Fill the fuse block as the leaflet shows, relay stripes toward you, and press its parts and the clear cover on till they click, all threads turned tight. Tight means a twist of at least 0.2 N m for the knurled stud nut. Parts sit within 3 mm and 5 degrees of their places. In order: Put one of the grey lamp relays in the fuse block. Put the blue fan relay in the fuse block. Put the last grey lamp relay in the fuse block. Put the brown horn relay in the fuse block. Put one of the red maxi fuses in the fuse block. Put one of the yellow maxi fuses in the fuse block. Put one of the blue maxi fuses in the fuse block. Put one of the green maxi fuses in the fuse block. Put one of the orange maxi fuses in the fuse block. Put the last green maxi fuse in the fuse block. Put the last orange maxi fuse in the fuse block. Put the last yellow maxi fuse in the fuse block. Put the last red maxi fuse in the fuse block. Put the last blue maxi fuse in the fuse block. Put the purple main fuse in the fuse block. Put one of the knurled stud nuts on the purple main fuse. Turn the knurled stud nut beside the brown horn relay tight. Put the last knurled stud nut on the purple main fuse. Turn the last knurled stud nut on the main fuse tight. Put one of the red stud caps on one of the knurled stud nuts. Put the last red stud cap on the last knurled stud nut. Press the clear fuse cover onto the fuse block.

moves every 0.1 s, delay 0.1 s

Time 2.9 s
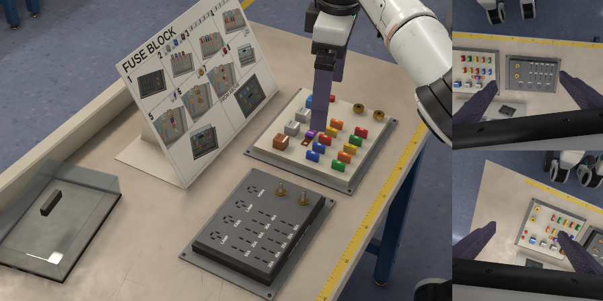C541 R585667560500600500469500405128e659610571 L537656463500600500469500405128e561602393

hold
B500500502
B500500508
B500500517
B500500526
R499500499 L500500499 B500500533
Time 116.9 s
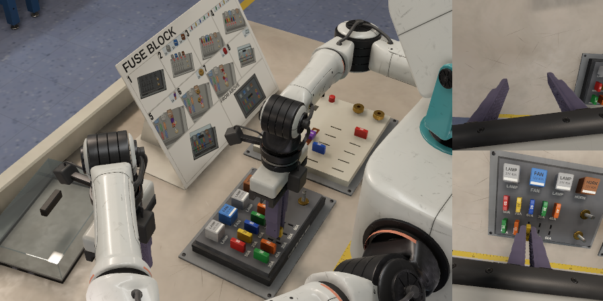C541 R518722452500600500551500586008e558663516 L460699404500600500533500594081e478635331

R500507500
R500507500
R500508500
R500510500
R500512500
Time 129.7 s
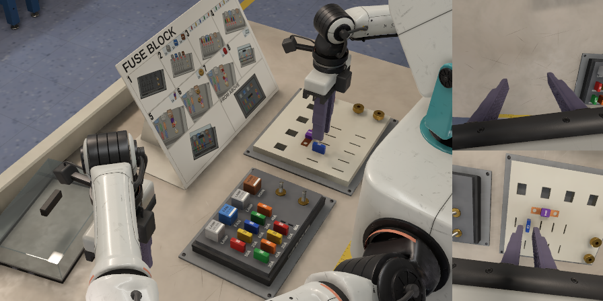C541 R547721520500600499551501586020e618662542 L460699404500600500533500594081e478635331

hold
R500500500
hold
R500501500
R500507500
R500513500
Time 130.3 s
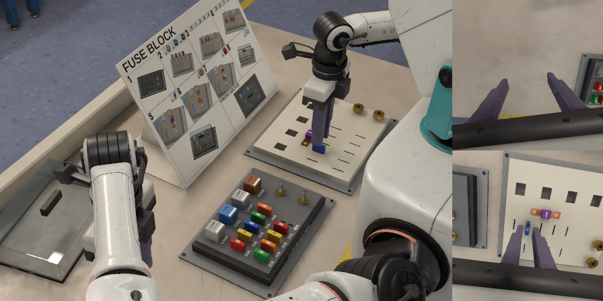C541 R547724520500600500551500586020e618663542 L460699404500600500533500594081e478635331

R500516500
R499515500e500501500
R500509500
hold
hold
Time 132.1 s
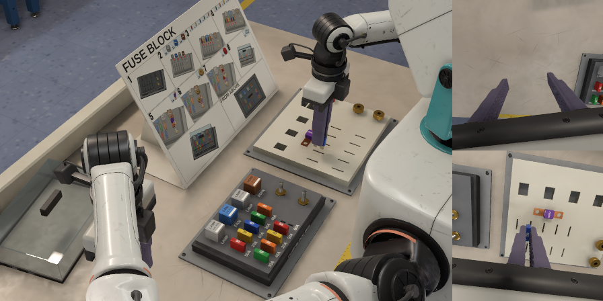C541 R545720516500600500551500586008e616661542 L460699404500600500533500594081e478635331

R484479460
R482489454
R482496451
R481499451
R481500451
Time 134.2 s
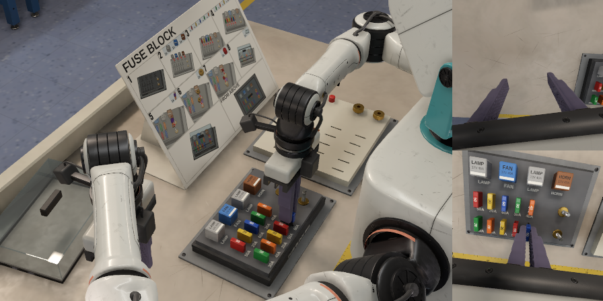C541 R525725464500600500551500586008e568663525 L460699404500600500533500594081e478636331

R500512500
R500512500
R500512500
hold
R500504500
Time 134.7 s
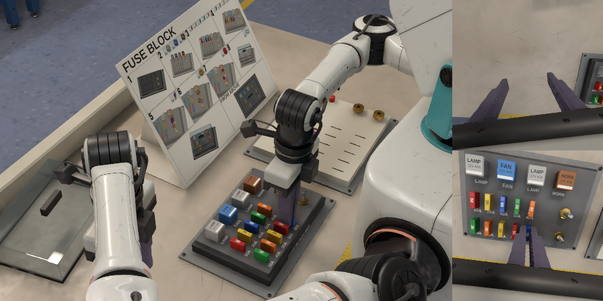C541 R525728464500600500551500586008e568665525 L460699404500600500533500594081e478635331

R500499500
R500498500
hold
hold
hold
R500498500500500500510
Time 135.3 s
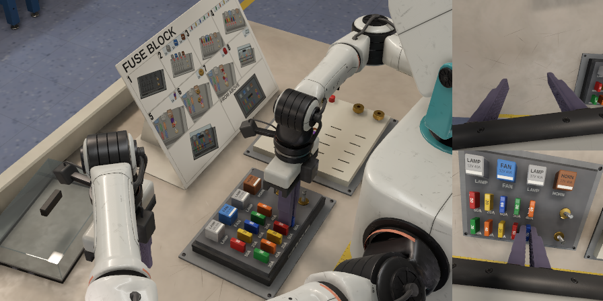C541 R525728464500600500551500586008e568665525 L460699404500600500533500594081e478636331

R500498500500500500507
hold
hold
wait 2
R500499500
R500492499
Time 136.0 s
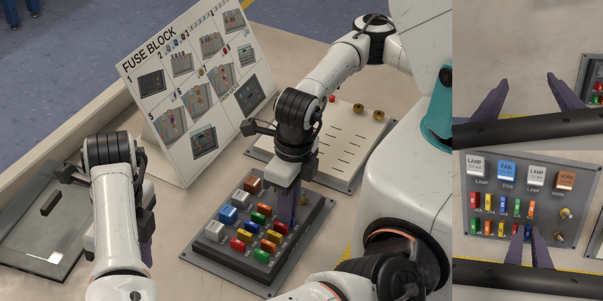C541 R525727464500600500551500586015e568664525 L460699404500600500533500594081e478635331

R501483500500499500516
R502477505500498500500
R503476511500495500500
R504484516500489500500
R506494521500485500500
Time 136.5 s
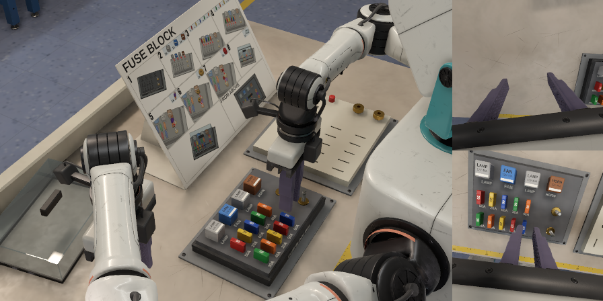C541 R526717467499600500545500589030e569660527 L460699404500600500533500594081e478636331

R506499524500483500500
R507500526500483499500
R507500527500483499500
R507501527500482500500
R507501526500482500500
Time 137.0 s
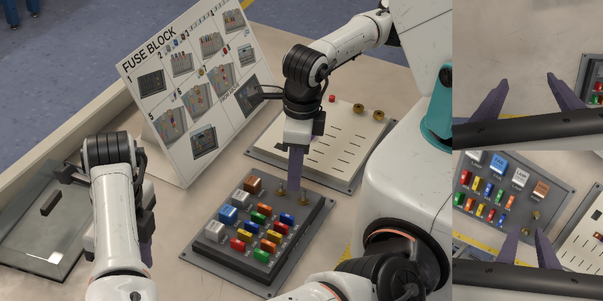C541 R530716481500600500515500599031e580660534 L460699404500600500533500594081e478636331

R507500526500483500500
R507500526501483500500
R507500527501482500500
R507500527500482500500
R507500527500483500500
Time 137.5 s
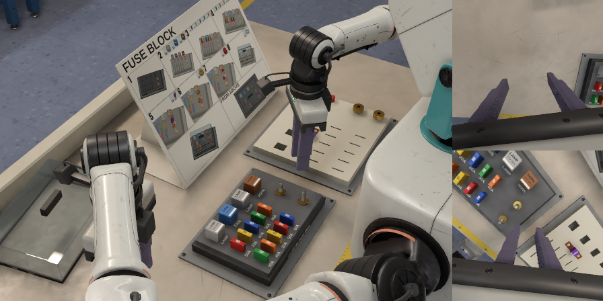C541 R533716495500600500481500598031e593660539 L460699404500600500533500594081e478636331

R507500526500483500500
R506500526501483500500
R506500527501482500500
R507500527500482500500
R507500527500483500500
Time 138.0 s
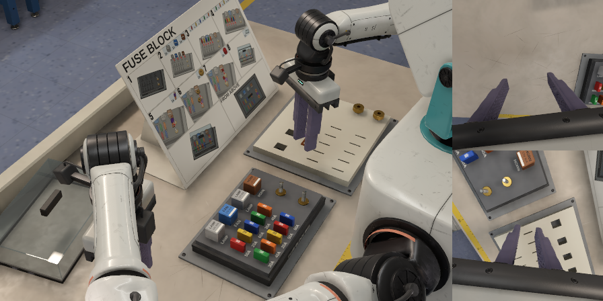C541 R537717510500600500450500587031e604660541 L460699404500600500533500594081e478636331

R507500526501483500500
R507500526501482500500
R507500526500482500500
R507500526500483500500
R506502524501484500500
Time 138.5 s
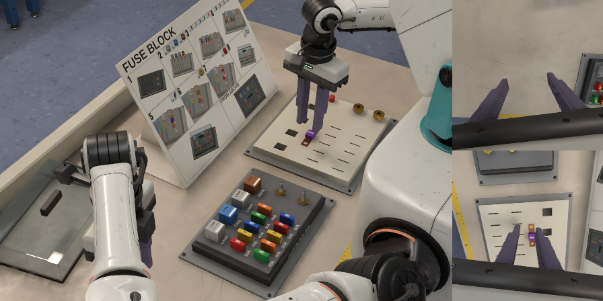C541 R541717524500600499424500565031e613660542 L460699404500600500533500594081e478636331

R505510519501487500500
R504519515500491499500
R502522509500495500500
R501520502
R500511500
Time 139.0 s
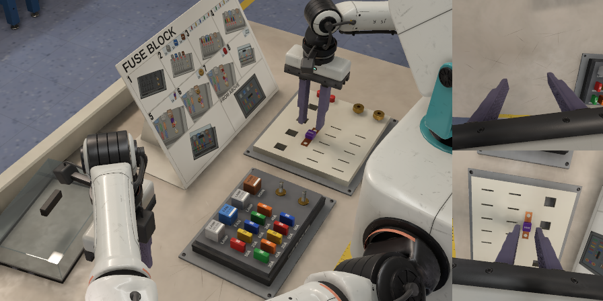C541 R543724532500600499414500551031e617663542 L460699404500600500533500594081e478636331

hold
hold
hold
R501505499
R501511499
R501514499
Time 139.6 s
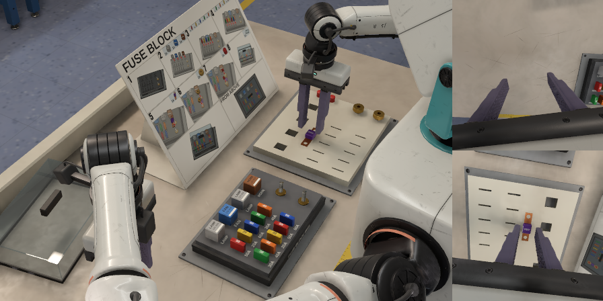C541 R543728532500600500414500551031e618665542 L460699404500600500533500594081e478636331

R500513500
R500508500
hold
hold
R500499500500500500469
hold
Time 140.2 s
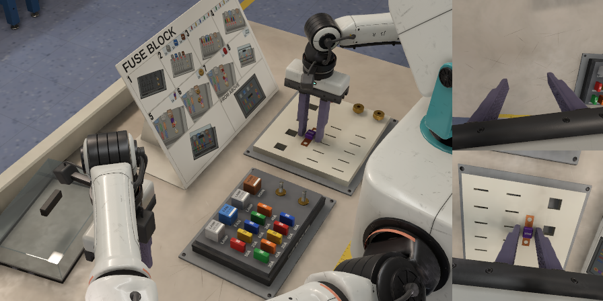C541 R544732532500600500414500551031e618666542 L460699404500600500533500594081e478636331

R500500500
hold
hold
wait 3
R500491500
R500480499e498490501
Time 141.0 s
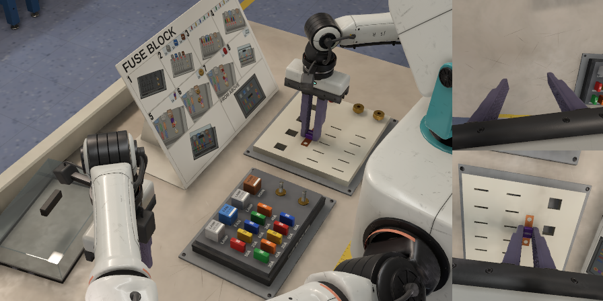C541 R544732532500600500414500551018e618666542 L460699404500600500533500594081e478636331

R498468495500501500500e494487501
R497464490500503499500e491486501
R497475488500509499500
R497490488500515500500
R495498485500517500500
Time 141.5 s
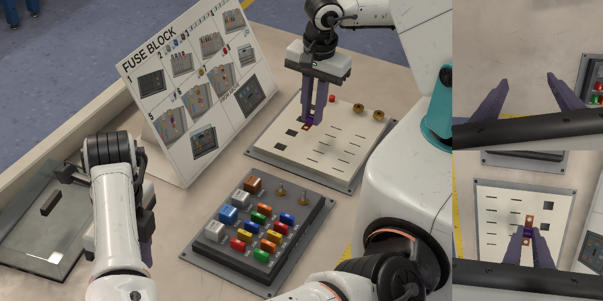C541 R543718528500600500418500557018e616660542 L460699404500600500533500594081e478635331

R494499482500518500500
R494500480500518500500
R494500479499518500500
R494500479499518500500
R494500479500518500500
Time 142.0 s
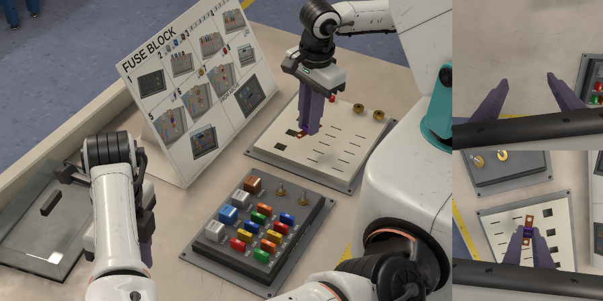C541 R540717519500600500441500581018e610660542 L460699404500600500533500594081e478635331

R494500480500518500500
R494500480500518500500
R495500479499518501500
R495500479500519501500
R494500480500519500500
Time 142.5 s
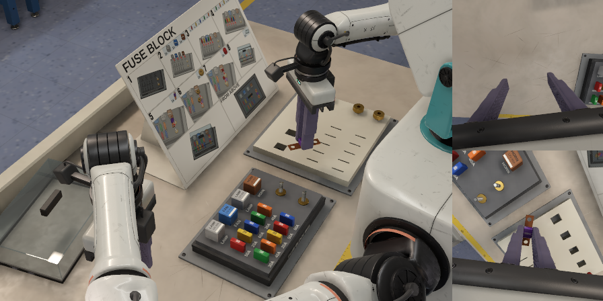C541 R536717507500600500472500596018e603661541 L460699404500600500533500594081e478635331

R494500480499518499500
R494500480499518500500
R494500479500518500500e484497496
R494500479500518500500
R494500480500518500500
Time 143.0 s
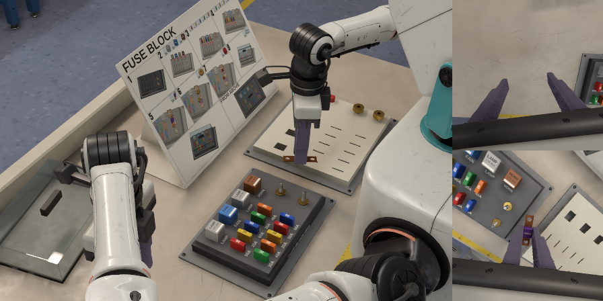C541 R533717496500600500507500600018e594661539 L460699404500600500533500594081e478635331

R494500480500518500500
R494500480500518500500
R495500482500518500500
R496500486499517500500
R496502488499511500500
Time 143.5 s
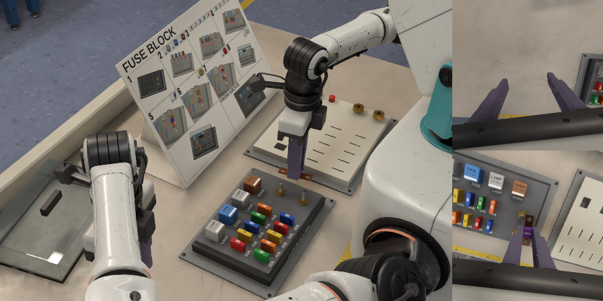C541 R530717485500600500540500592018e585660536 L460699404500600500533500594081e478635331

R497503490500506500500
R498502494
hold
hold
R501503500
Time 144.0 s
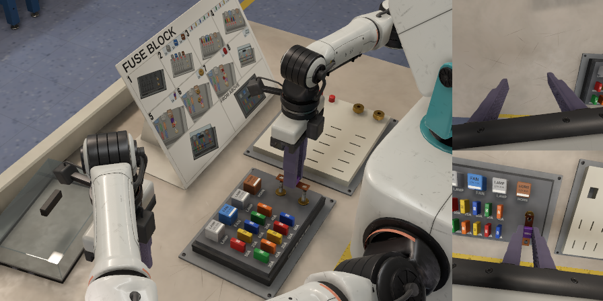C541 R529718481500600500551500586018e581661534 L460699404500600500533500594081e478635331

R501506500
R500508500
R500508500
R500509500
R500511501
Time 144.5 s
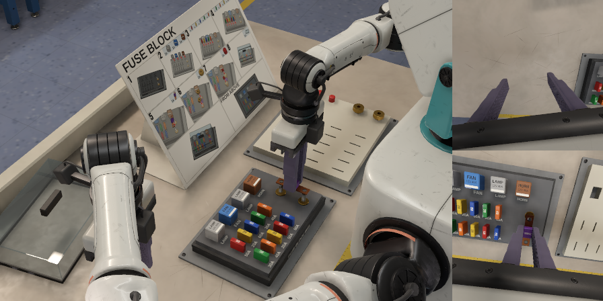C541 R529721481500600500550500586018e581662534 L460699404500600500533500594081e478635331

R500512500
R500511500
R500509500
R500507500
hold
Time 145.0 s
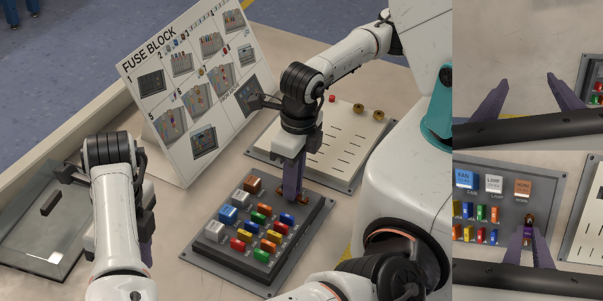C541 R529727481500600500550500586018e582665534 L460699404500600500533500594081e478635331

hold
hold
R500502500500500500510
hold
hold
hold
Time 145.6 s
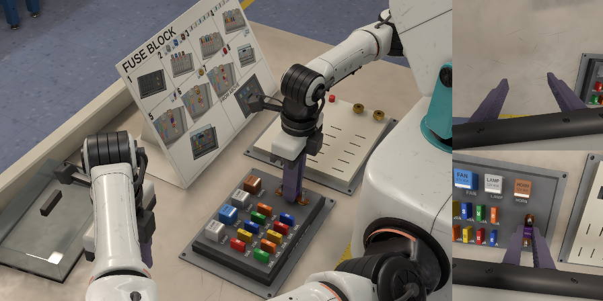C541 R529727481500600500551500586018e582666534 L460699404500600500533500594081e478635331

hold
hold
R500495500
R500487500
R502477503500500500510
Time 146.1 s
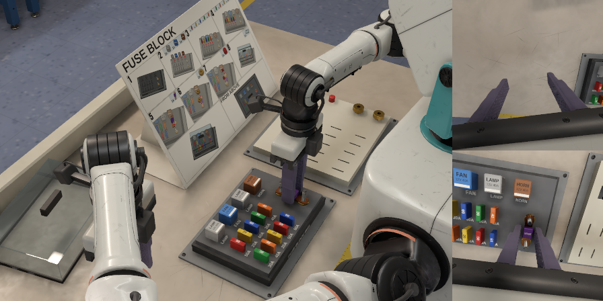C541 R529727481500600500550500586028e582666534 L460699404500600500533500594081e478635331

R505468507
R511471518500498500500
R519485532500495500500
R525496542500493500500
R527500545500493499500
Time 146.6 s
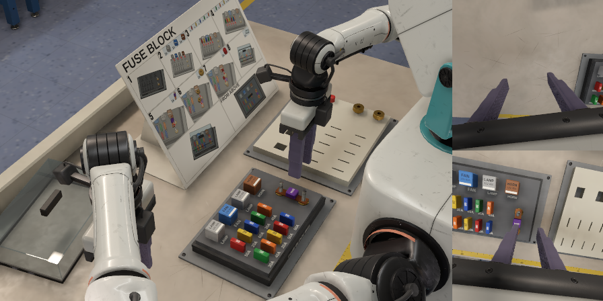C541 R534715489499600500547500588038e590660538 L460699404500600500533500594081e478635331

R527500545500493499500
R526500544500493500500
R526500544500494500500
R526500544501494499500
R526500544501493499500
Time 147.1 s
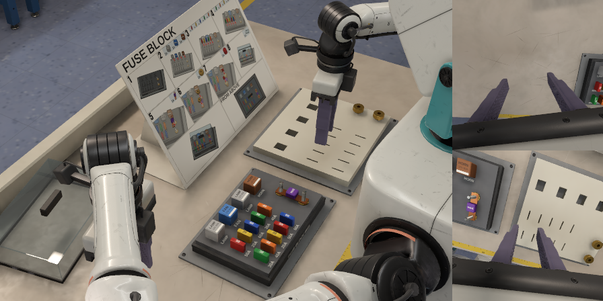C541 R548714514499600499536501593038e618660542 L460699404500600500533500594081e478635331

R526500545501493500500
R526500545500494500500
R527501544500494500500
R526501544501493499500
R526500544501493499500
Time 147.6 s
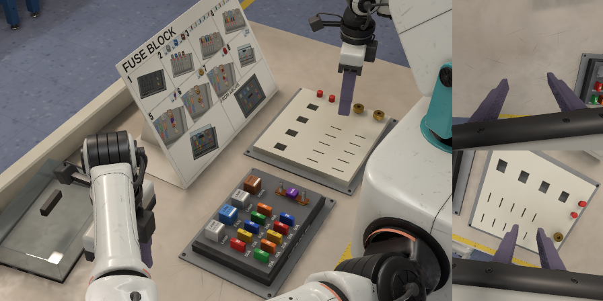C541 R563715538499600499524501597038e638659539 L460699404500600500533500594081e478635331

R523507538501494500500
R517521528501496500500
R510528516
R503524506500499500500
R501515502
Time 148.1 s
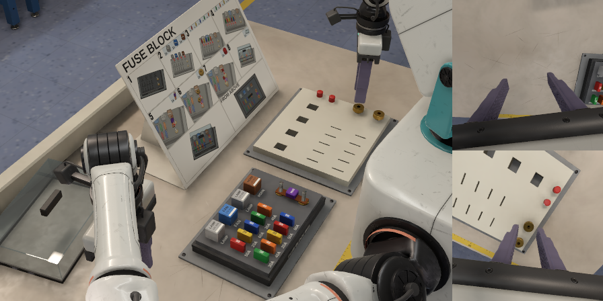C541 R573722555500600500515500599038e646660536 L460699404500600500533500594081e478635331

R500507500
hold
hold
hold
R500503499
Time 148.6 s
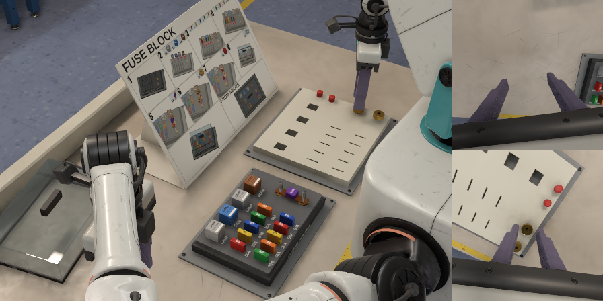C541 R574726556500600500514500599038e646661536 L460699404500600500533500594081e478635331

R501508499500499500500
R501510499
R500509500
R500506500
hold
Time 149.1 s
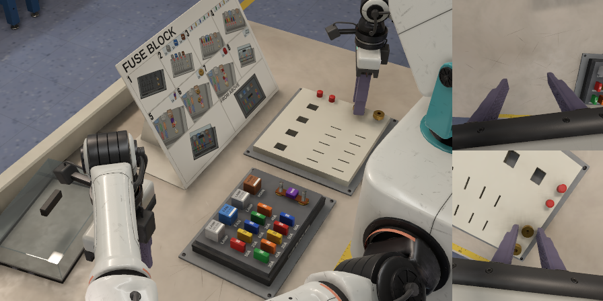C541 R574730556500600500513500599038e646661536 L460699404500600500533500594081e478635331

R500500500
R500499500501500500462
hold
R500500500500500500500
hold
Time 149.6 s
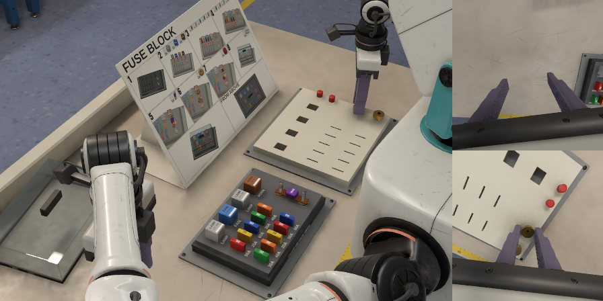C541 R574730556500600501513500599023e647661536 L460699404500600500533500594081e478635331

hold
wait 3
R500493500
R498484498
R493473490e495493503
R486468480
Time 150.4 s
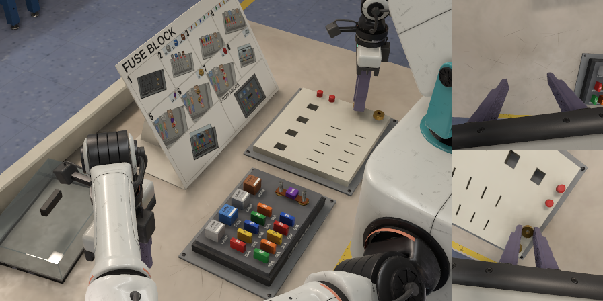C541 R574727555500600500514500599023e646661536 L460699404500600500533500594081e478635331

R479474470
R474484463
R471492460
R470497459e469499509
R471499458 Le501498500
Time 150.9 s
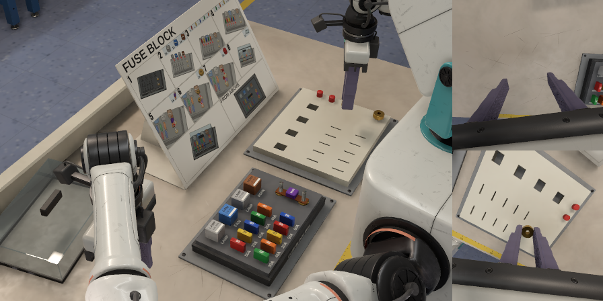C541 R562716539500600501513499599023e636660539 L460699404500600500533500594081e478635331

R471499458
R470500458
R470501458
R471500458
R471500458
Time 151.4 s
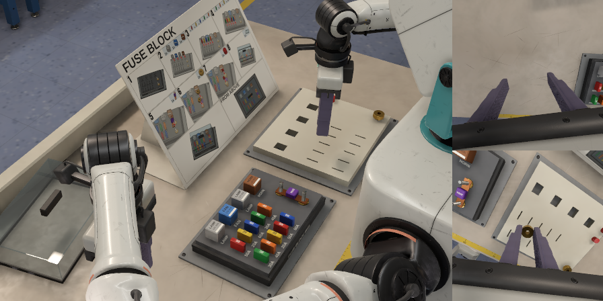C541 R546715516500600501514499599023e615659542 L460699404500600500533500594081e478635331

R471500459
R471500459
R471501460
R474501463
R480502472
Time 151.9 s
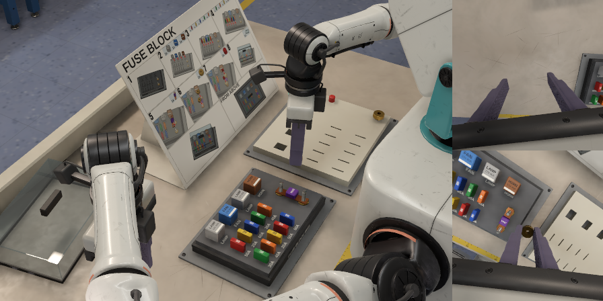C541 R530716493500600501513499599023e589660537 L460699404500600500533500594081e478635331

R487502482
R494502492
hold
R500500500
hold
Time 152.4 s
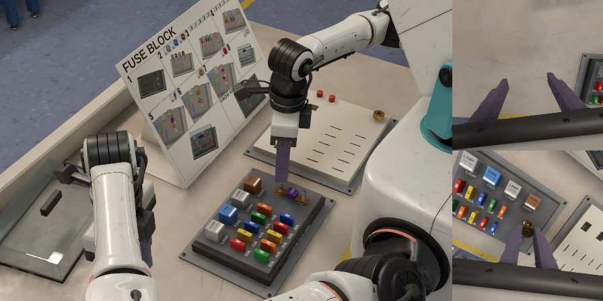C541 R523717484500600500514500599023e579660533 L460699404500600500533500594081e478635331

hold
R500502500
R500505500
R500507500
R500507500500498500500
R500505500500489500500
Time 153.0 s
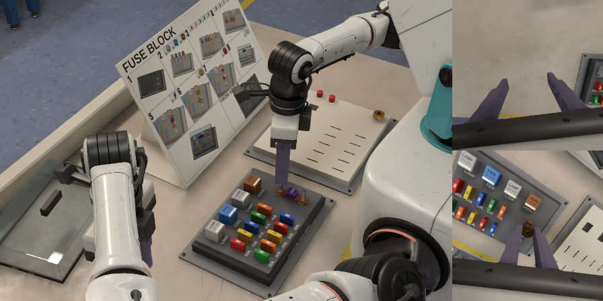C541 R523718484500600500513500599023e580661533 L460699404500600500533500594081e478635331

R500503500500477500500
R500502500500463500500
R500503500500452500500
R500503500500448500500
R501503500500447500500
